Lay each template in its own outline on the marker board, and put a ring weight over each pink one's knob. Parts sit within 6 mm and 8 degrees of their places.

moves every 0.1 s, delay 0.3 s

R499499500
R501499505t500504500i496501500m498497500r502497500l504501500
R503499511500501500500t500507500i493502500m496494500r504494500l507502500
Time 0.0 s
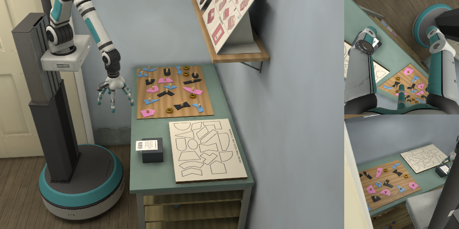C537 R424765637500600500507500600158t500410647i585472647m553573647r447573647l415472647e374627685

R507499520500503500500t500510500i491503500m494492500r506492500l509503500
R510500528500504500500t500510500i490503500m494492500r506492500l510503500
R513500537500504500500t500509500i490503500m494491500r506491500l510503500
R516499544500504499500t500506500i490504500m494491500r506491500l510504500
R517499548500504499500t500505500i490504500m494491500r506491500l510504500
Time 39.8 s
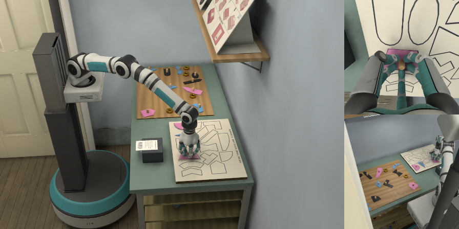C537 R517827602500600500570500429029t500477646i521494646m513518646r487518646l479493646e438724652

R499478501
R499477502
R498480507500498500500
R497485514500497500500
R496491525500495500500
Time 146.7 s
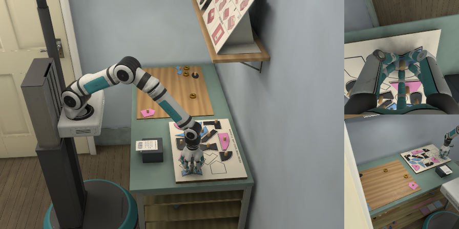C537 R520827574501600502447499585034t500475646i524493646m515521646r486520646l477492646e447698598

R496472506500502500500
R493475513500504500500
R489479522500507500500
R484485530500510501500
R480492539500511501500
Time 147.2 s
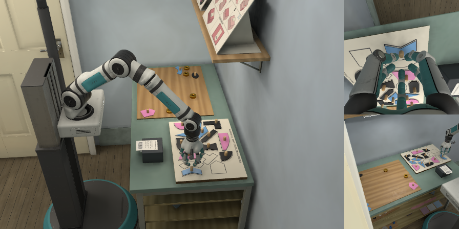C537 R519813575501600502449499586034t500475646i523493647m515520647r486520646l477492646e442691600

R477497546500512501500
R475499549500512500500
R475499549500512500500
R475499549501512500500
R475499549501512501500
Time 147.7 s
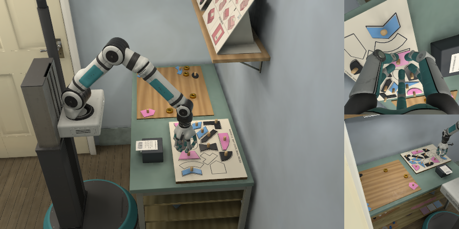C537 R510808595501600501466499594034t500475646i523493647m515520647r486520646l477492646e434681609

R475499549500512501500
R476499549500512500500
R475499549501512500500
R475499548501512501500
R475499548501512501500
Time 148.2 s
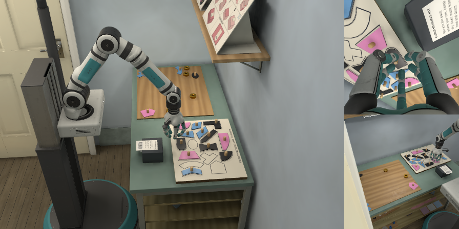C537 R497808622501600500488500599034t500475646i523493647m515520647r486520646l477492646e426673621

R476499549501512500500
R476499549501512500500
R475499548500512500500
R475499548500512500500
R475499548501513501500
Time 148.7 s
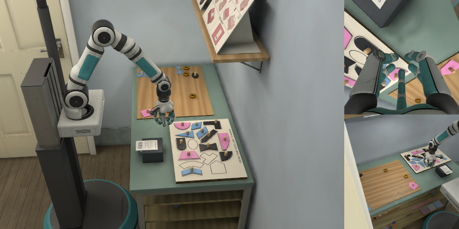C537 R484808649501600500510500599034t500475646i523493647m515520647r486520646l477492646e419669631

R476499548501513501500
R476500548501512500500
R476502548501512500500
R476505547501512500500
R479509542501512501500
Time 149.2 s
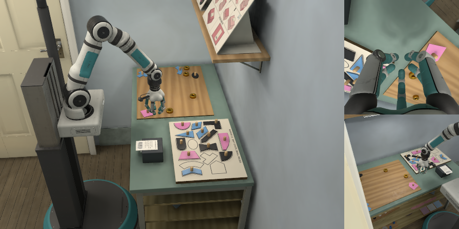C537 R471808675500600500533500594034t500475646i523493647m515520647r486520646l477492646e413668642

R482513535501511501500
R487514526501509500500
R489513518500506500500
R494507509500503500500
R498502502501501500500
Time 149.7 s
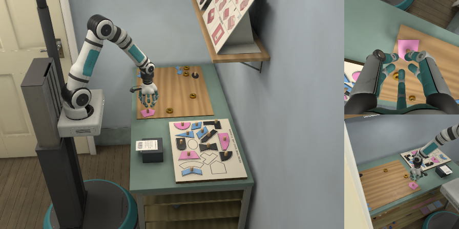C537 R460813698500600500552500585034t500475646i523493647m515520647r486520646l477492646e412671653

hold
hold
hold
hold
hold
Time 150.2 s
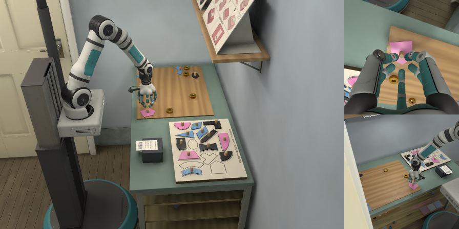C537 R458816701500600500556500583034t500475646i523493647m515520647r486520646l477492646e413673657

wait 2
R499508498
R499517498t500501500i498500500m499498500r501499500l501500500
R499523499t500504500i495501500m497496500r503496500l504501500
R499523499
R499518499t500504500i494502499m496495499r503496500l504502500
R499511499t500504500i494502499m496495499r503496500l504502500
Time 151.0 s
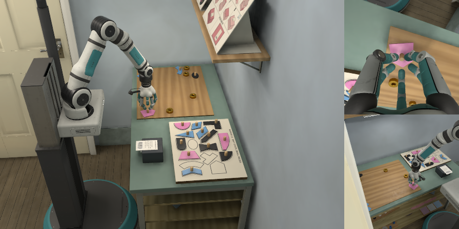C537 R458821701500600500556500583033t500476646i522493647m514519647r486520646l477492646e414675659

R499505499t500504500i495502500m497496500r503496500l504502500
Rt500504500i496502500m497496500r503496500l505501500
Rt500504500i496502500m497496500r503496500l505501500
Rt500504500i495502500m497496500r503496500l505501500
Rt500505500i499500500m499499500r500499500l503501500
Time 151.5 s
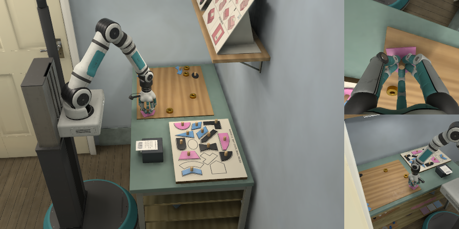C537 R458829701500600500556500583018t500482646i515495647m510513647r490514647l483495647e419680663

Rt500506497i490503495m494492495r506492495l509503495
R499498499t500517489i474508481m484478481r516478481l525509482
R500489499t500524481i465511469m479470469r522470469l534511470
R500479498t500520486i470510476m482475476r518474476l529509477
R504473493500498500500t500517488i474509480m484478480r516478480l525508481
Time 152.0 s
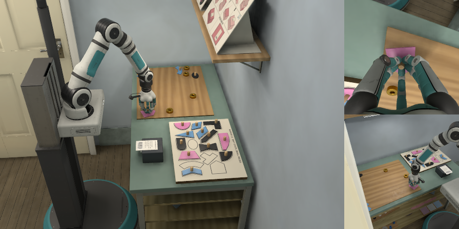C537 R458829701500600500556500583012t500486647i512496647m508511647r492512647l486495647e419680663

R509473487500495500500t500515490i477508483m486481483r514480483l523507484
R516478479500492500500t500514492i479508485m487482485r513481485l521507486
R521484472500490500500t500513492i480507485m487483486r512482486l520507486
R527491464500489500500t500512493i480507487m488484487r512483487l519506488
R531496458500489500500i481507487r512484488l518506488
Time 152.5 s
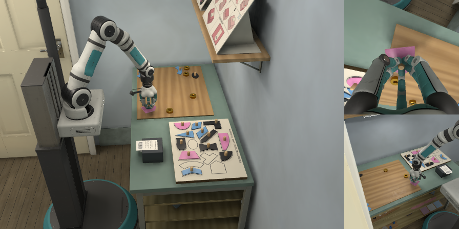C537 R461818697500600500551500586010t500487645i511496646m507510646r493511646l487496646e415674657

R533499456500488500500t500512493m488485488r511484488
R534499456499488499500i482507487m489485488r511485488
R534499456499488499500i482507488l517506489
R533499455500488499500r511485489
R533499455500488500500t500511494
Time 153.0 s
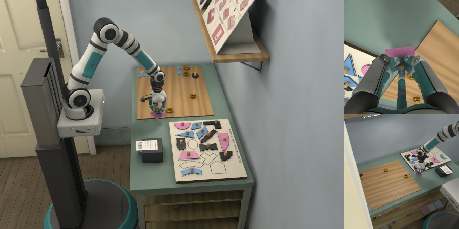C537 R477815677499600501532499595010t500486646i512496646m507510646r492511646l487495646e419673647

R533499456499488500500
R533499456499488499500
R533499456500488499500
R533499456500488500500
R534499456499488499500t500511493i483507488m489486489
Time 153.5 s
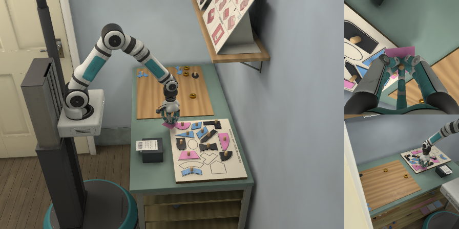C537 R495815654499600500511500599010t500486646i512496646m507510646r492511646l487495646e428676637

R533499456499488499500
R533499456500488499500
R533499456500488500500
R533499455499488500500
R533499456499488499500
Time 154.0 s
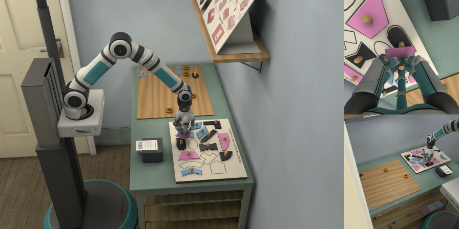C537 R514814630500600500488500599010t500486646i512496646m507510646r492511646l487496646e437682627

R533499456500488499500
R533499456500488499500
R534499456500489499500
R534499457500489499500
R532499457500488500500
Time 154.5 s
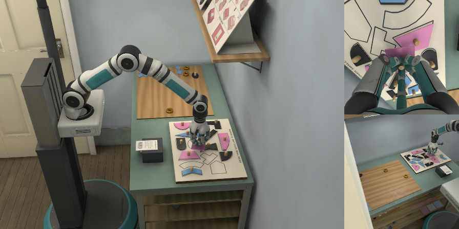C537 R532815606500600500466499594010t500486646i512496646m507510646r492511646l487496646e447693616

R528499462499488500500
R523500469499489499500
R517502477500492499500
R512505484500494499500
R506510492
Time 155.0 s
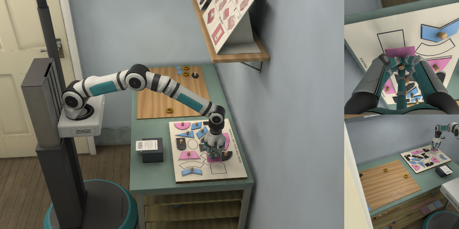C537 R549815585499600500446499584010t500486646i512496646m507510646r492511646l487496646e457712606

R502513498
R499514500
R499512501
R499507501
hold
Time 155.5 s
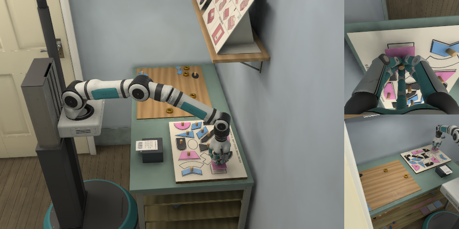C537 R554820579500600500440500580010t500486646i512496646m507510646r492511646l487496646e460724602

hold
hold
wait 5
R498505501
R498511501500501500500t500508496i487506492m491489492r508488492l513504492
R498511501t500503499i495502498m497496498r503496498l505501498
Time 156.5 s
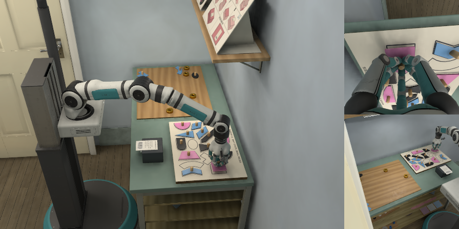C537 R554823579500600500440500580010t500486646i512496646m507510646r492511646l487496646e460726602

R498505500t500499500i501500500m501500500r500501500l499500500
R498501500
Rt500499499m500501499r500501499
Ri501500499m500501499r500501499l500500499
R499500500t500497499i503499499m502503499r498502499l498499499
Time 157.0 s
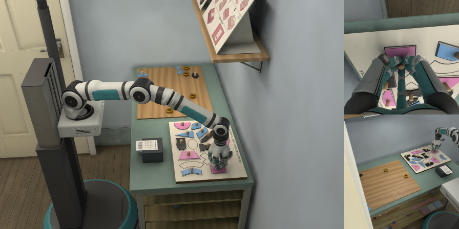C537 R554826579500600500441500581013t500485646i513495647m508511647r492512647l485495647e461727602

Rt500493500i509497500m505507500r495506500l493498500
Rt500491501i510497500m506508500r494507500l490497500
Rt500494501i507498501m505506501r496506501l493498501
R499497500
R499490500
R499482500m500501500
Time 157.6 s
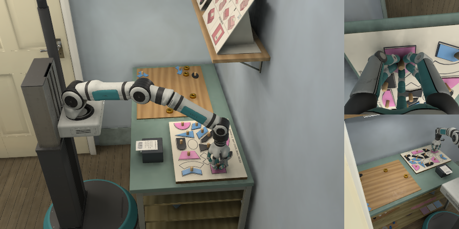C537 R554827579500600500441500581026t500478646i520493646m512516646r488517646l480493646e461728602

R499477500
R499477502
R498481508500501500500
R498485516500502499500
R498492525500503499500
